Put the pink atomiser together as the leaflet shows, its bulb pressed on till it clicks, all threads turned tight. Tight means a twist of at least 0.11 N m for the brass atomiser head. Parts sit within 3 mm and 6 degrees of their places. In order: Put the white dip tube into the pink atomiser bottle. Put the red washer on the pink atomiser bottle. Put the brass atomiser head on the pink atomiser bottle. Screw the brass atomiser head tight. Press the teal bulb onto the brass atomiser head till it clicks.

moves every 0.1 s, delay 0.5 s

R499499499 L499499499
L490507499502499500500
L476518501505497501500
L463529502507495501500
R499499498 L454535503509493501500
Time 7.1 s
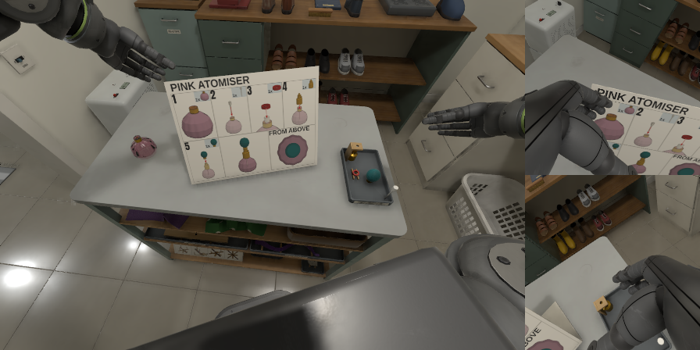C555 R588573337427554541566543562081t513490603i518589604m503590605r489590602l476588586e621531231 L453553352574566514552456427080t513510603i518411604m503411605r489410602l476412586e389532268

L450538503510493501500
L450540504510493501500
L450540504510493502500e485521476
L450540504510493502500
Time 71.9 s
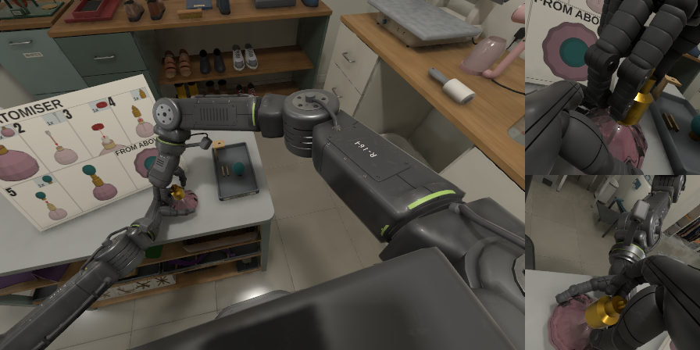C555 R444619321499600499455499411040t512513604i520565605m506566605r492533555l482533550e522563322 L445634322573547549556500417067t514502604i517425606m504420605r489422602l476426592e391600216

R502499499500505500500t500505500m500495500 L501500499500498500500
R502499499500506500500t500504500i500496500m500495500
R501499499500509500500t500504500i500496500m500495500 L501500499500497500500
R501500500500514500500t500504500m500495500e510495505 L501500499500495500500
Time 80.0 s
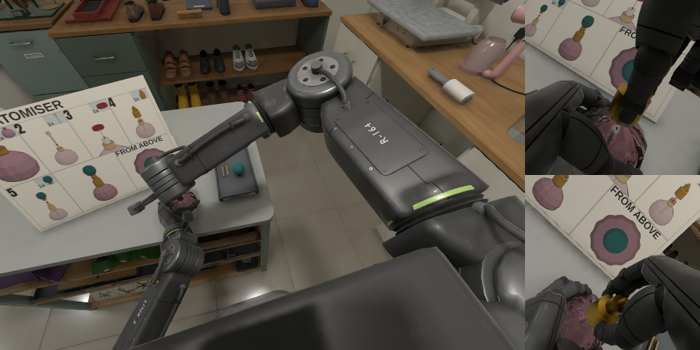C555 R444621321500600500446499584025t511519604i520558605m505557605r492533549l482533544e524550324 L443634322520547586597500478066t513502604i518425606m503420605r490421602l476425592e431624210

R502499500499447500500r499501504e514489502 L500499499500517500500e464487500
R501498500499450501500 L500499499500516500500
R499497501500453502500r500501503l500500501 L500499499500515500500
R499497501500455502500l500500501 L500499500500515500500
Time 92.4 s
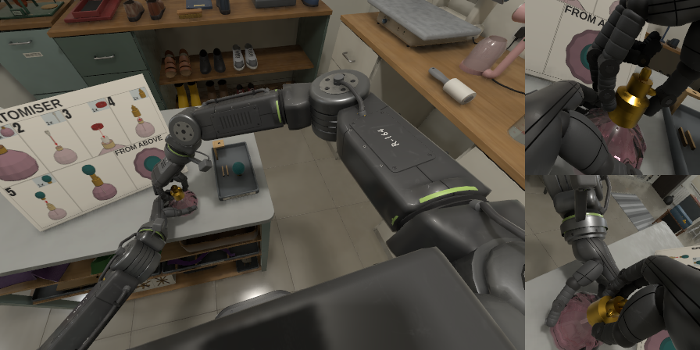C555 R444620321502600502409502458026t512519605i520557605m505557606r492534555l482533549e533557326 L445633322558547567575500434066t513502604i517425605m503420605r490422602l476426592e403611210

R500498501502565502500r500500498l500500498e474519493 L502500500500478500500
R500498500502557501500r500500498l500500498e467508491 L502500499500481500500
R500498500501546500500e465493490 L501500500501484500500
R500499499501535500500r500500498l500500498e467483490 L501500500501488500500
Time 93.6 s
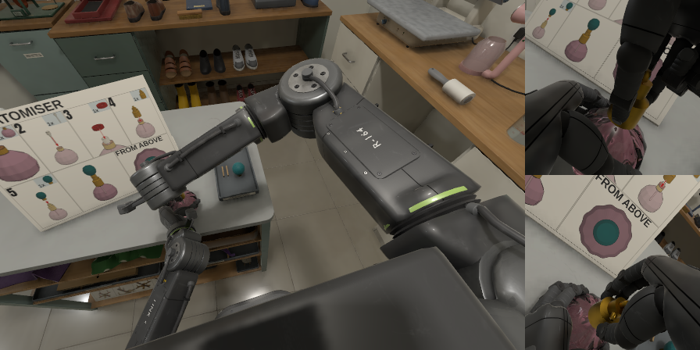C555 R444621321500600500463500593021t508521604i520554606m504556605r492533549l482534544e521552323 L444634322514547587599500484066t512502604i518426605m503421605r490422602l477426592e438626210

R502499499500499500500t505512497i499493498m500495498
R501499499500497500500t499500500i500499500m500501500r501500500e501493501
R501499499500495500500t499499500i500501500e501488500
R501499500500494500500t500498500i499501500m500501500e500487500
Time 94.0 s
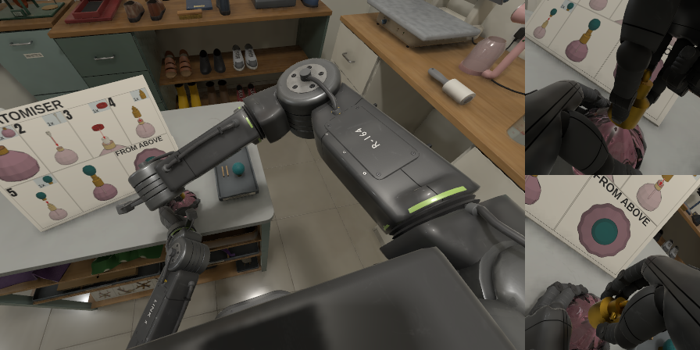C555 R444621321500600500464500593021t509521604i520554606m504556605r492535548l482535543e520552322 L444634322514547587599500484066t512502604i517426605m503420605r490422602l477426592e438626210

R501496499500495500500t500498500i499502500m500502500
R502490500500498500500t500497500i499503500m500503500
R501482499500501500500t502493500i500511499m500509500r500498502l500498502e501482499
R501474499500502500500t503488500i500515499m500513500r499499505l500498504e500478498
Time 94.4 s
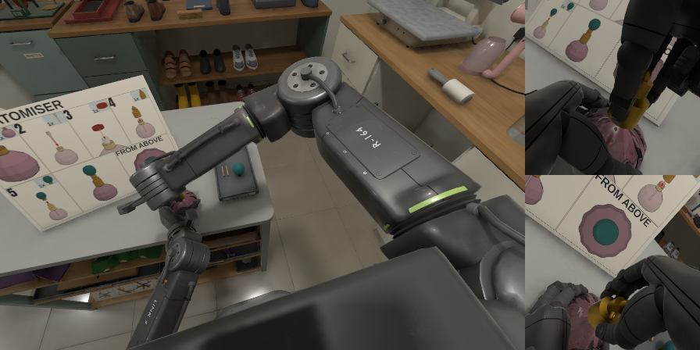C555 R444621321500600500462500592024t509520604i521556606m505557606r492535548l482535543e520551323 L443634322514547587599500484066t513502604i517426605m503420605r490422602l477426592e438626210

R505466502500504501500t503490500l500498505e503467497
R513460505501506503500i500507500m501507500r500500503l500500502e512456497
R526467513503506507500t501498500i500501500r500500502l500500501e526459501
R541483520505505511500t501499500r500500502l501500501e543476508
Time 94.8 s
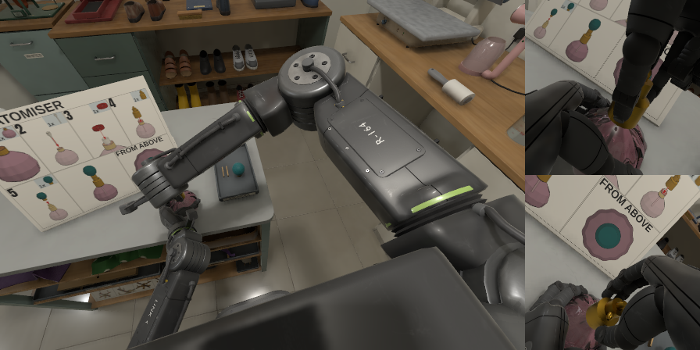C555 R444620321500600500458500591029t508517604i520559606m505559606r492535548l482535543e520548323 L443634322513547587599500485066t513502604i517426605m503420605r490422602l477426592e438626210

R552499526506504515500l501499502e559495514
R557509528506504516500r500500502l500500501e567509515
R558513527506503517500l500500501e572523512
R558515527506503516500l500500501
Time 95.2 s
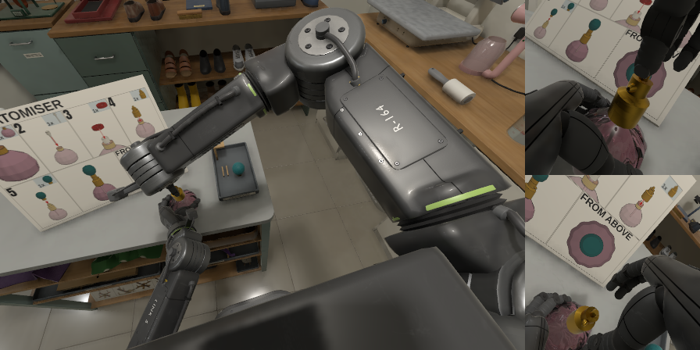C555 R446608322498600501462498593053t511507604i520573605m505572606r492534553l482533547e522537322 L444634322513547587599500485066t513502604i517425605m503420605r490422602l477426592e438626210

R558516527506503516500l500500501
R558517527506504516500
R551521525506504516500e571544487
R540526522507504516500
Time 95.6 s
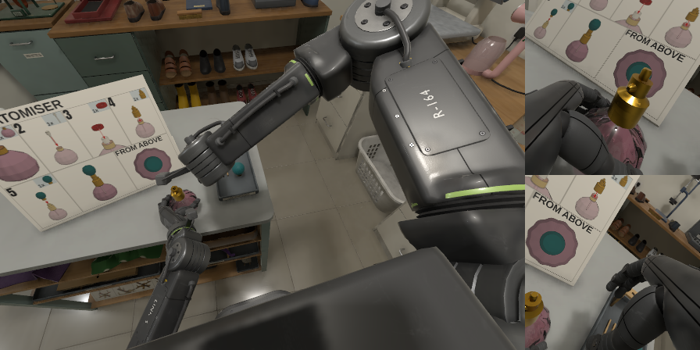C555 R462607331481598509468485594053t512506604i520572605m506572606r492534555l482532549e539532325 L443634322513547587599500485066t513502604i517425605m503420605r490422602l477426592e438626210

R525529516506503514500
R510529510505502511500
R501522504504501507500
hold
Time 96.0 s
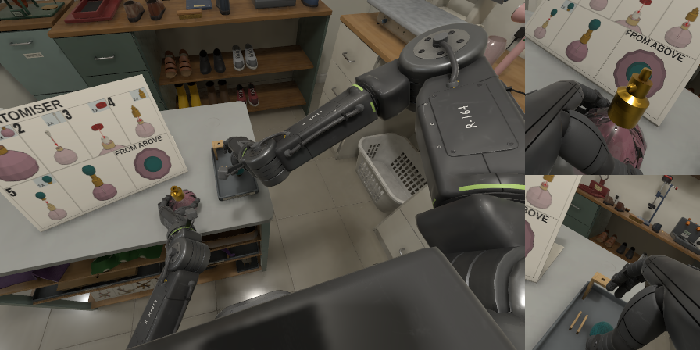C555 R481612341463591516476474593053t512506604i520572605m506572606r492534555l482532550e565542326 L443634322513547587599500485066t513502604i517425605m503420605r490422602l477426592e438626210

hold
hold
hold
hold
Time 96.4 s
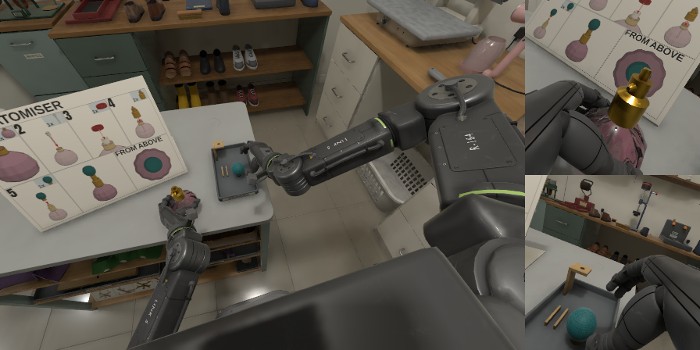C555 R488622347450583523483464592053t512506604i520572605m506572606r492534555l482532550e580557322 L443634322513547587599500485066t513502604i517425605m503420605r490422602l476426592e438626210

hold
R499500499
R498499499
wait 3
R495508502
R490515505
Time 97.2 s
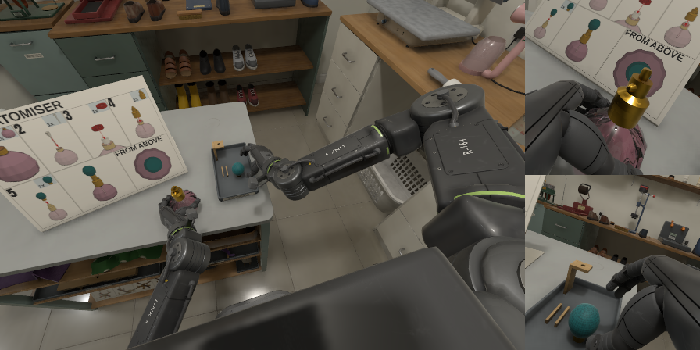C555 R488624347448582525484463591053t512506604i520572605m506572606r492534555l482532550e580561321 L443634322513547587599500485066t513502604i517425605m503420605r490422602l477426592e438626210

R486520506
R487519505e487520501
R489516504e490518500
R492513503
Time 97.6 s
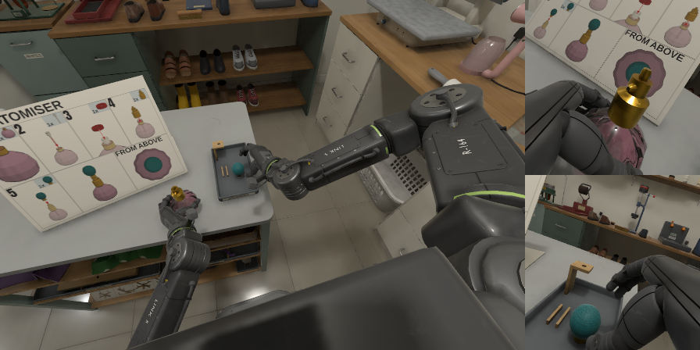C555 R487623347448582525485463591053t512506604i520572605m506572606r492534555l482532550e579561322 L443634322513547587599500485066t513502604i517425605m503420605r490422602l476426592e438626210

hold
hold
hold
R500500499
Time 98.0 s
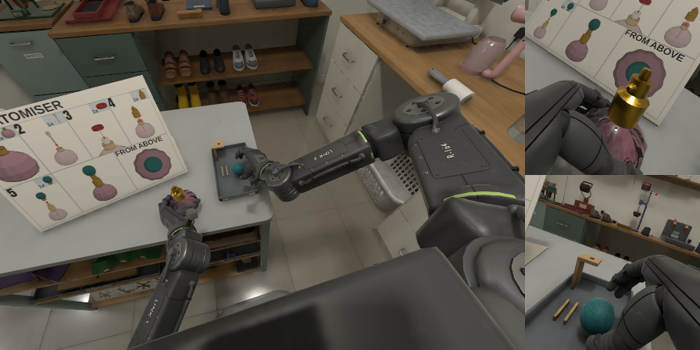C555 R483630349448582525484463591053t512506604i520572605m506572606r492534555l482532550e575565322 L443634322513547587599500485066t513502604i517425605m503420605r490422602l477426592e438626210

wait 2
Rt500505500i500495500m500495500 Lt499475500i500512500m501508500l499500500
hold
Rt500505500i500495500m500495500
Rt500505500i500495500m500494500 Ll501501500
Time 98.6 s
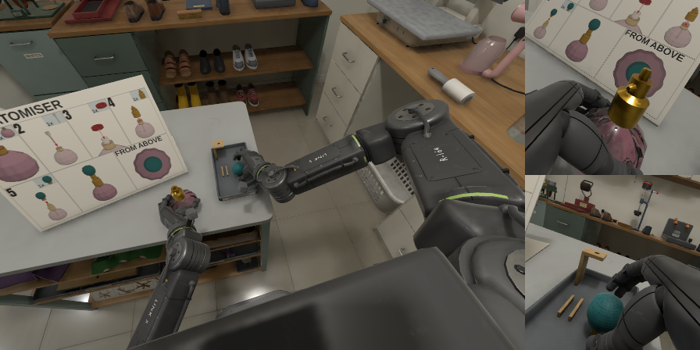C555 R482633350448582525484463591053t512506604i520572605m506572606r492534555l482532550e573569322 L443634322513547587599500485066t513502604i517425605m503420605r490422602l477426592e438626210

Rt500504500i500495500m500494500
Rt500504500i500495500m500494500 L500499499
Rt500504500i500495500m500494500
Rt500501500i500499500m500499499
Rt501515497i499493498m500493497r500500499l500501499
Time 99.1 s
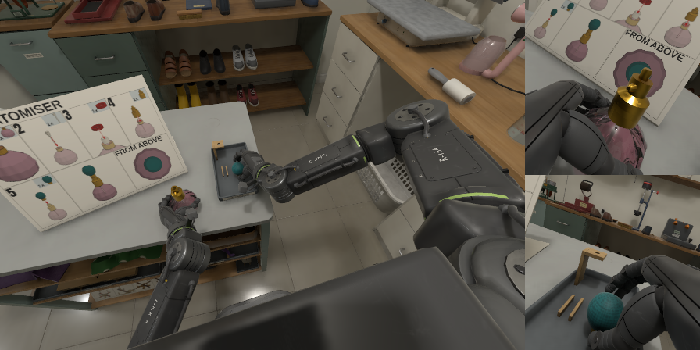C555 R482633350448582525484463591045t512510604i520567605m505568606r492534555l482532550e573569322 L443634322513547587599500485066t513502604i518425605m504420605r490422602l476425592e438626210

Rt503529492i498486497m499487495r500500497l501501498
Rt504538486i498481495m499482493
Rl501500498
R500494499t504537485i497479494m500481493r500500498l500500498
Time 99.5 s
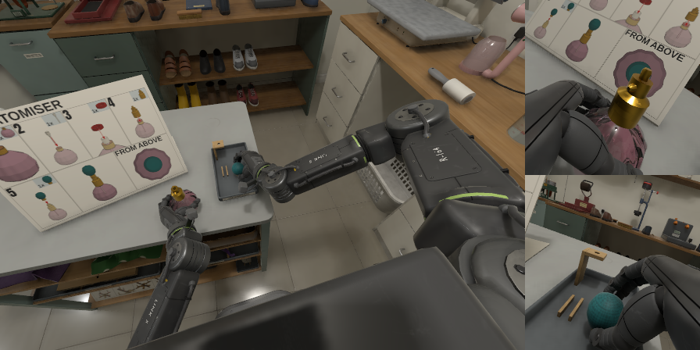C555 R482633350448582525484463591037t512513605i520563606m505562606r492534555l482532550e573569322 L443634322513547587599500485066t513502604i518425605m504420605r490422602l476426592e438626210

R500485499r500500498
R500472500500499500500r500500498l500500498
R500459499500497500500e510472502
R495451495500493500500r500500498l500501498e509467502
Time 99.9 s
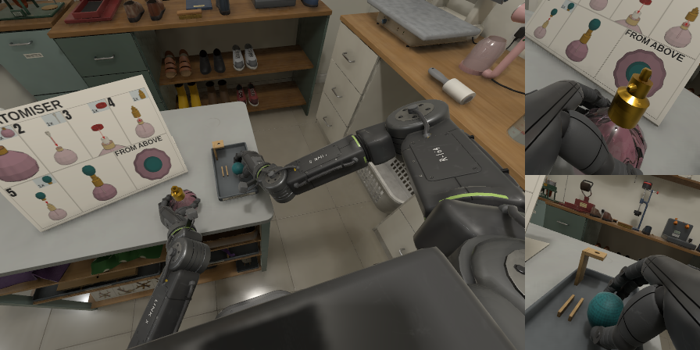C555 R482633350448582525484463591033t513516604i520561605m505561605r492534553l482533548e573569322 L443634322513547587599500485066t513502604i518425605m504420605r490422602l476426592e438626210

R486448488500490500500e503466503
R474454479500488500500e493472505
R463464471500488500500t503537485r500501498l500501499e479478509
R455474465500488500500e468486511 Ll499501500
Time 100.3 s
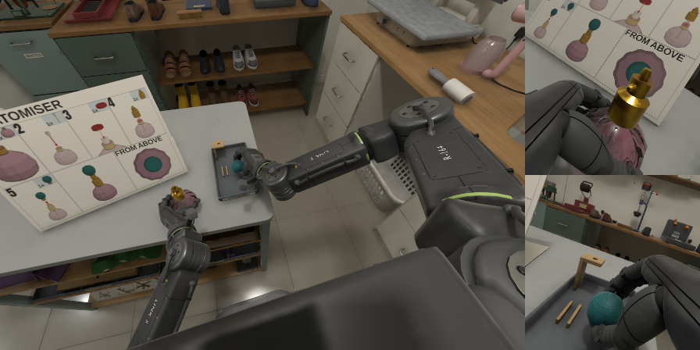C555 R482628350448582524484463591032t513516604i520561605m505561605r492533551l482533546e574567322 L443634322513547587599500485066t513502604i518425605m504420605r490422602l476426592e438626210

R452479462500488500500e461489511
R452481461500489500500e458491510
R453483462500489500500r499501499l500500499e456491507
R457488465500490501500e459494505
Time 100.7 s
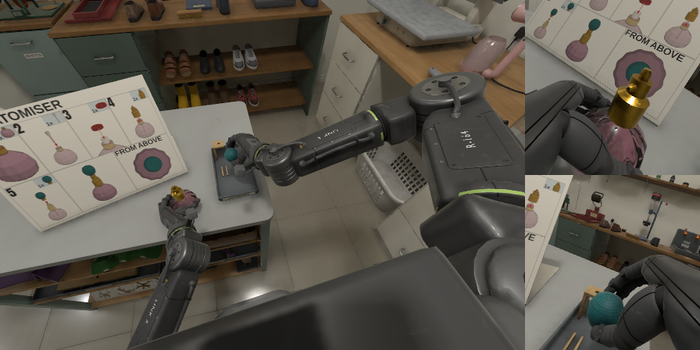C555 R478612347446582519476463589032t513516604i520561605m505561605r492533549l482534544e576556323 L443634322513547587599500485066t513502604i518425605m504420605r490421602l476426592e438626210

R463494470500491501500
R470500475500492500500
R477505481500493500500
R485506487
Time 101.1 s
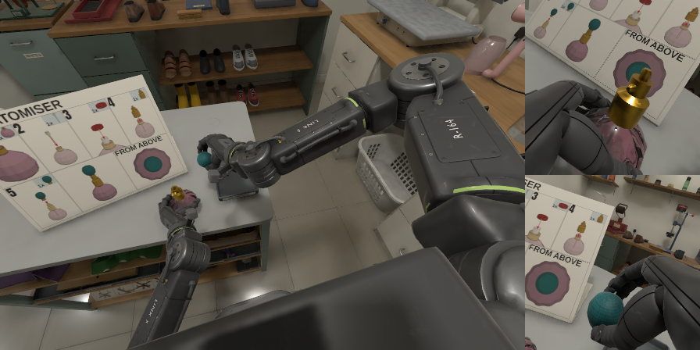C555 R462604335444582512463463585032t512516604i520561605m505561605r492534548l482535543e564551327 L443634322513547587599500485066t513502604i518425605m504420605r490421602l475426592e438626210

hold
hold
hold
R500499499
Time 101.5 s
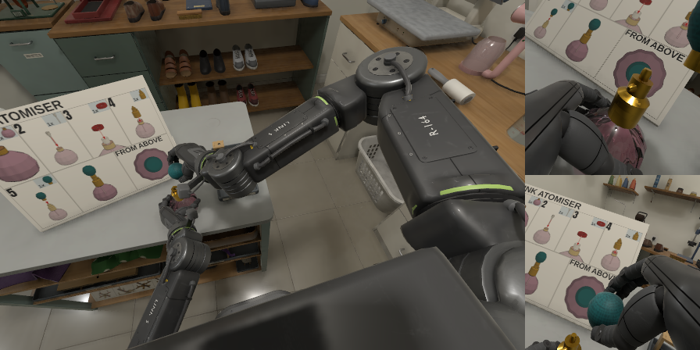C555 R448602324443582506454463581032t512516604i520561605m505561605r491535547l482535543e551550328 L444634322513547587599500485066t513502604i518425605m504420605r490421602l475426592e438626210

hold
R500500499499500500500
R501502499495500501500
R501504500491500501500 Li499512500l501500500
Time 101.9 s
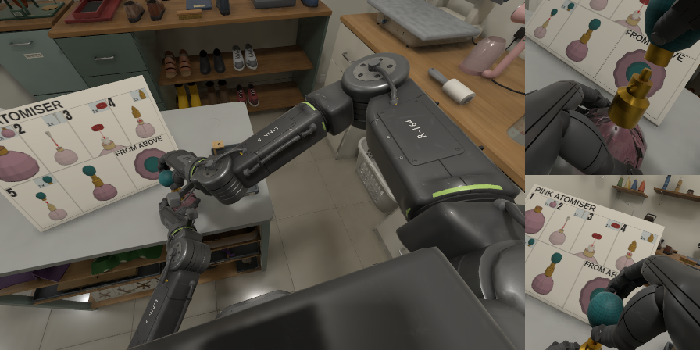C555 R444603321443582503451463579032t512516604i520561605m505561605r491535547l482535543e547552328 L444634322513547587599500485066t513502604i518425605m504420605r490421602l475426592e438626210

R501504500492500501500e503499500
R501503499495500500500e501499500
R501502499
R501503499
R500504499
R500504499
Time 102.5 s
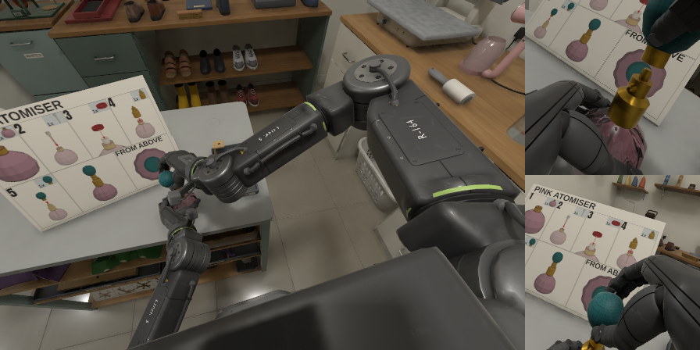C555 R444604321442582499451466581032t512516604i520561605m505561605r491535547l482535543e548553328 L444634322513547587599500485066t513502604i518425605m504420605r490421602l476426592e438626210

R500504499
hold
R500504499
hold
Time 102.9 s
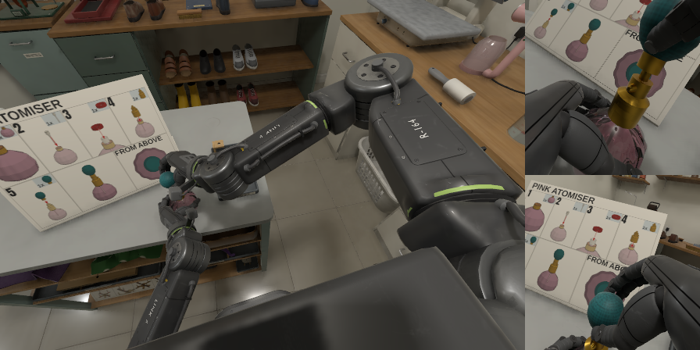C555 R445605321442582496451470582032t512516604i520561605m506561605r491535547l482535543e548552328 L443633322513547587599500485066t513502604i518425606m504420605r490421602l476426591e438626210

hold
R500499499
R500494499
R500494499
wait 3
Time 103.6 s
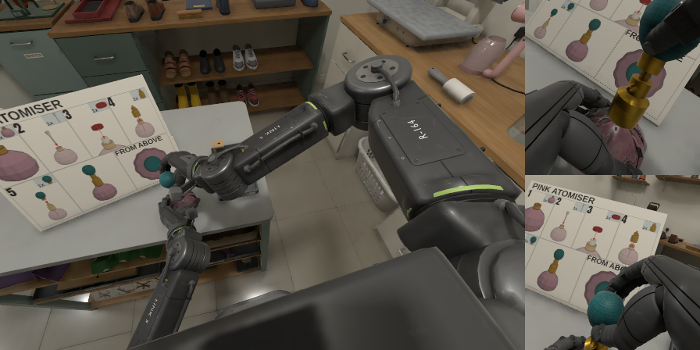C555 R444605321442581496451469582032t513516604i520562606m506561605r491535547l482535543e548553329 L443633323513547587599500485066t513502604i518425606m504420605r490421602l476426591e438626210

Lt500476500l499501501
hold
R500499499499500499500 Ll501501500
R499500500498500498500
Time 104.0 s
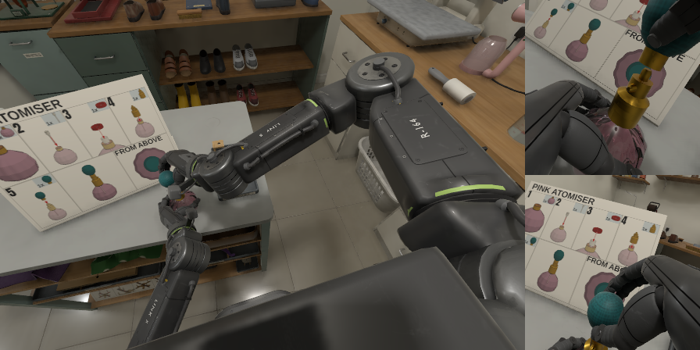C555 R445603321442582496451470582032t512516604i520561606m506561605r491535547l482535543e548552328 L444633322513547587599500485066t513502604i518425606m504420605r490421602l476426591e438626210

R499501501497500498500
R499502501
R500503500499500499500
R500503499
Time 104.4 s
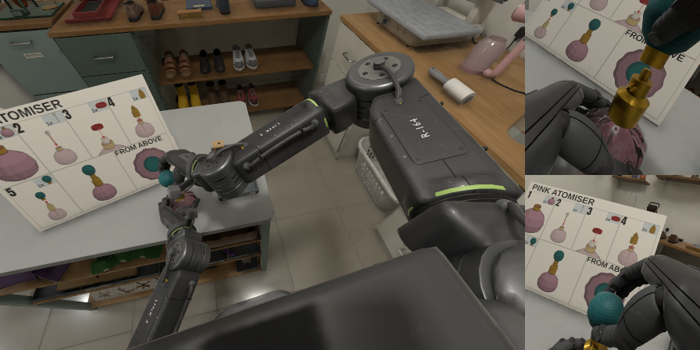C555 R445603321442582496451470582032t512516604i520561606m506561605r491535547l482535543e548552328 L443633322513547587599500485066t513502604i518425606m504420605r490421602l475426592e438626210

R501504499e499500500
R501504499e499500500 Ll499500500
R501504499
R500504499
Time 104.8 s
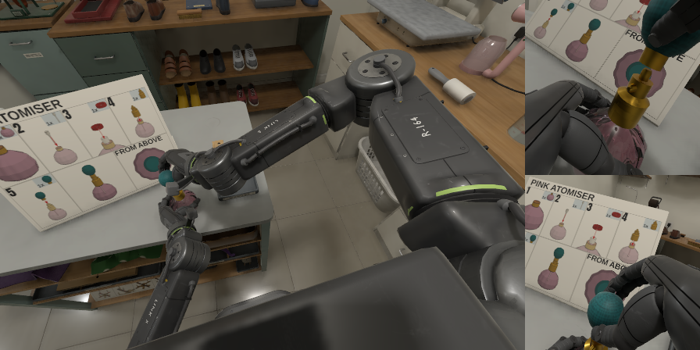C555 R444604321444583493451473583032t512516604i520561606m506561605r491535547l482535543e548551328 L444633322513547587599500485066t513502604i518425606m504420605r490421602l476426591e438626210

Ll501500500
hold
hold
R500499499
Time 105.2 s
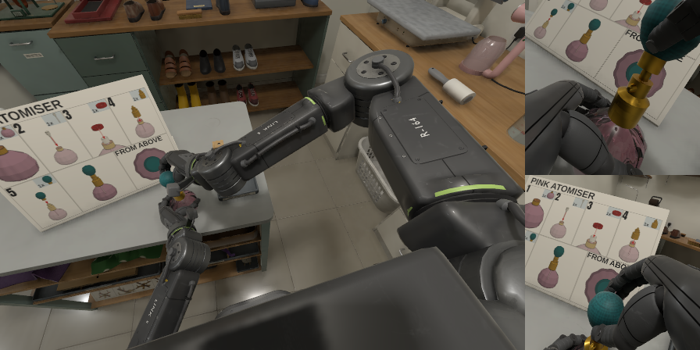C555 R444605321444583494451473583032t512516604i520562606m506561605r491535547l482535543e547551328 L443634322513547587599500485066t513502604i518425606m504420605r490421602l476426591e438626210

R500494498
R500494498
hold
R501497499
hold
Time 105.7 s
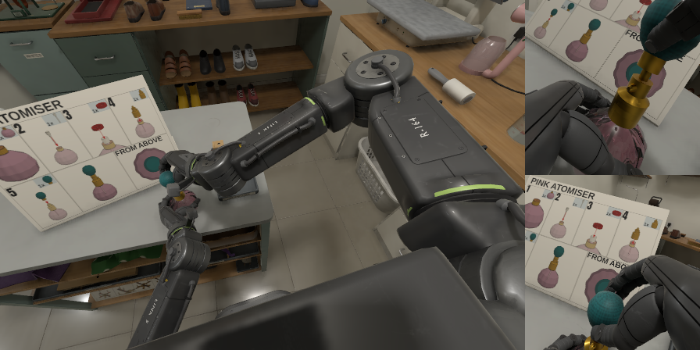C555 R444605321444583494451473583032t513516604i520562606m506561605r491535547l482535543e547551329 L443634323513547587599500485066t513502604i518425606m504420605r490421602l476425591e438626210

hold
hold
R500501499499500499500
R500502499498500498500
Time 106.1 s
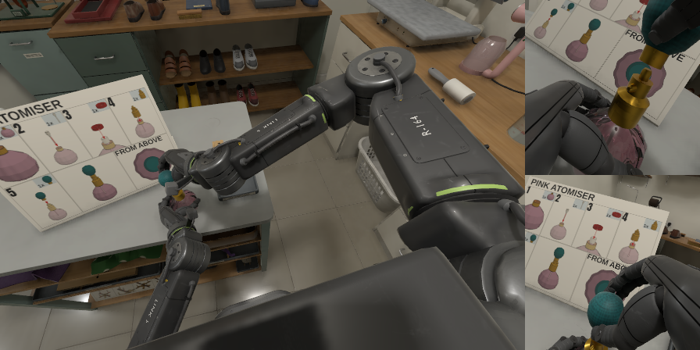C555 R444604321444583493451474583032t512516604i520561606m506561605r491535547l482535543e547550328 L444634322513547587599500485066t513502604i518425606m504420605r490421602l477425591e438626210

R500503499
R500502499499500499500
R500503499
R501503499
R501504499
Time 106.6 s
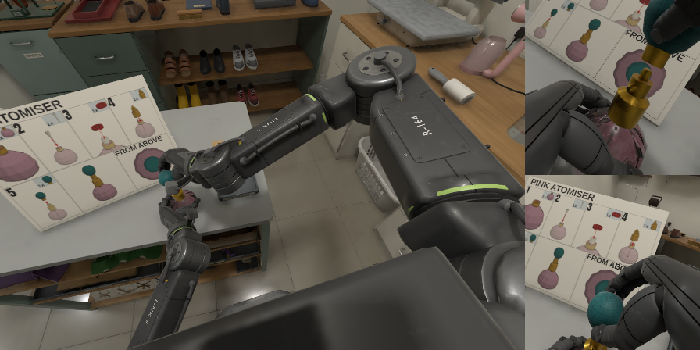C555 R444604321445583493451474583032t512516604i520561606m506561605r491535547l482535543e548550328 L443634322513547587599500485066t513502604i518425606m504420605r490421602l477425591e438626210

R501505499
hold
hold
Rt504537485i498478493m499481494r500501500
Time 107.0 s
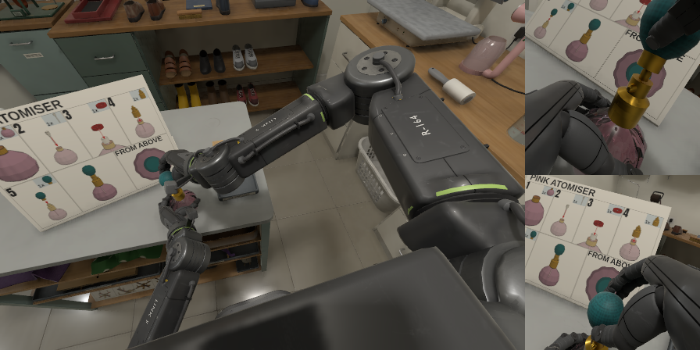C555 R444605321446584492450476583032t512516604i520561606m506561605r491535547l482535543e547550328 L443634322513547587599500485066t513502604i518425606m504420605r490421602l477425591e438626210

hold
R500504499
hold
R500501499
R500496499
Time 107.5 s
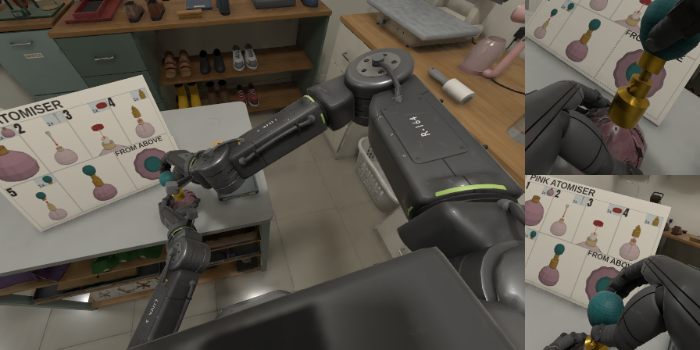C555 R444605321446583492450476583032t513516604i520562606m506561605r491535547l482535543e547550329 L443634323513547587599500485066t513502604i518425606m504420605r490421602l477425591e438626210

R500494499e500493500
R500494498e499492500
hold
hold
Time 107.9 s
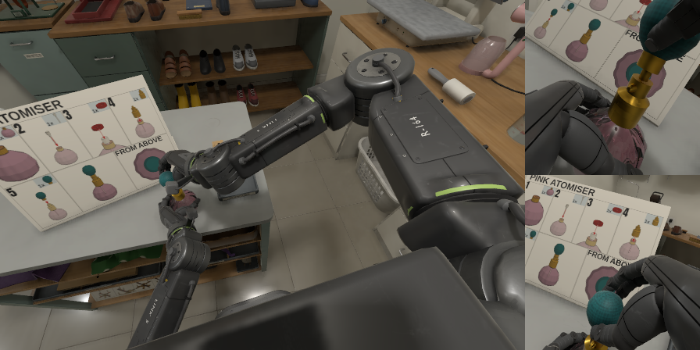C555 R444605321446584492450476583032t513516604i523561605m506561606r491536547l482535543e547550329 L443634323513547587599500485066t513502604i518425606m504420605r490421602l477425591e438626210

hold
hold
R500501500500500498500
R500502500500500497500
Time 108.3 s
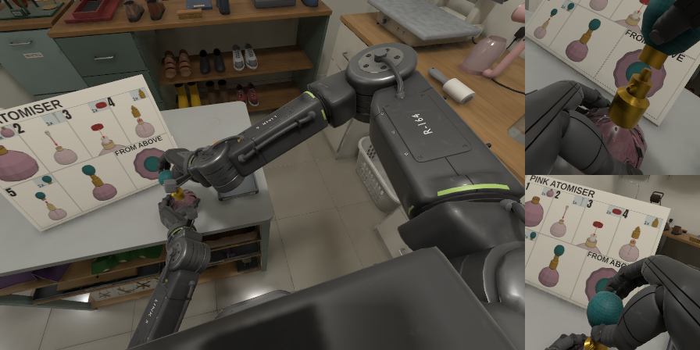C555 R444604321446584492450476583032t512516604i522561605m506561606r491536547l482535543e547549328 L444634322513547587599500485066t513502604i518425606m504420605r490421602l477425591e438626210

R500503500
hold
R501502499
R501503499t506537485i495479493
R501504499
R500505499
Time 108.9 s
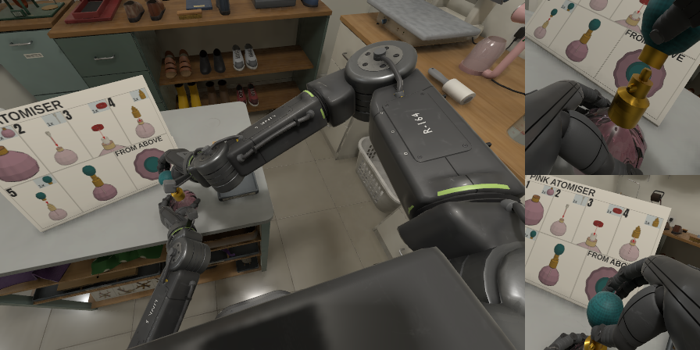C555 R444604321447585491450477583032t512516604i522561605m506561606r491536547l482535543e546548328 L443634322513547587599500485066t513502604i518425606m504420605r490421602l477425591e438626210

hold
hold
hold
R500499498t501536485m499482493
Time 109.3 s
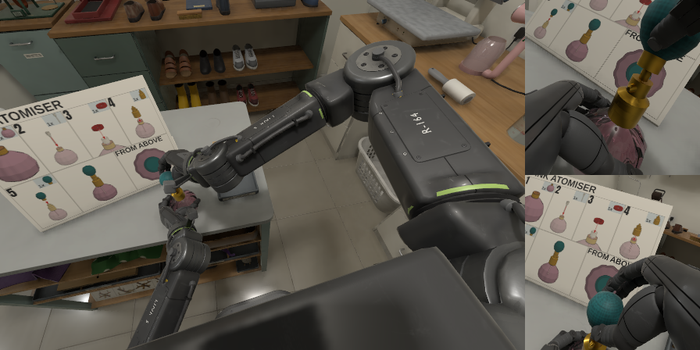C555 R444605321448585492450478583032t513516604i522561605m506561606r491536547l482535543e546548328 L444634322513547587599500485066t513502604i518425606m504420605r490421602l477425591e438626210

R500494498
R500494498
hold
hold
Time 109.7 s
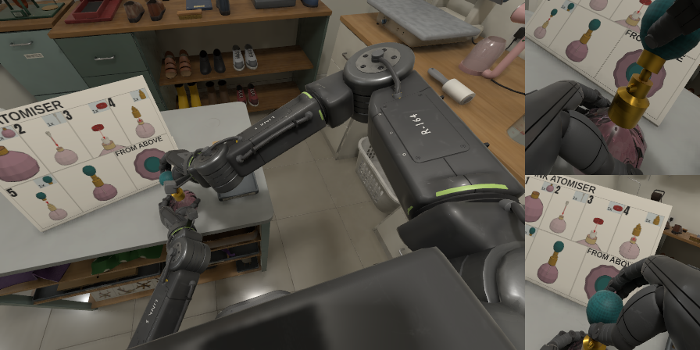C555 R444605322448585492450477583032t516517604i521562606m506560606r491536547l482535543e546549328 L443634322513547587599500485066t513502604i518425606m504420605r490421602l477425591e438626210

hold
hold
L500499499500505500500
L500499499500511500500
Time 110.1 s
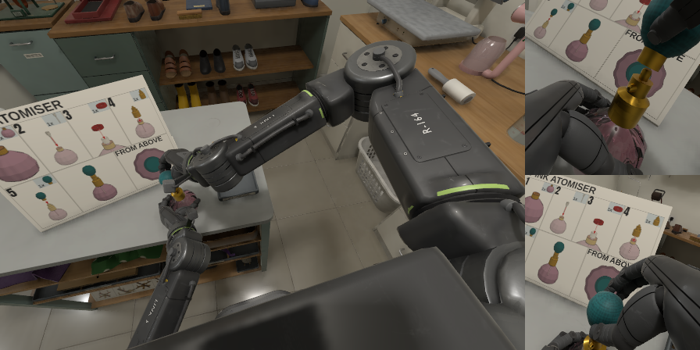C555 R444604321448585491450478583032t514516604i520562605m505560606r491536547l482535543e546548328 L444634322513547587599500485066t513502604i518425606m504420605r490422602l477425591e438626210

Rt501536485 L499499499500517500500
L499499500500521500500
L499499500500524500500e448484498
L498499500500525500500
L499499500500525500500
